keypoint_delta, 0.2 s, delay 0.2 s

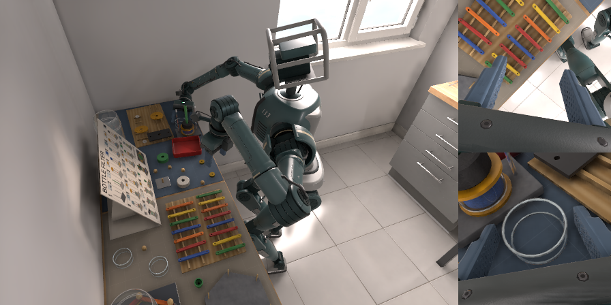R -251 958 1249, -14 52 -84, -99 0 16, 82. L -32 637 647, -13 99 11, 64 0 77, 59. Base. Camera 979, 1 69 72, 100 -2 0

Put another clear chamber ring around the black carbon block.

R501503501498501499498501500 L500500500497500496503500503 B500500500
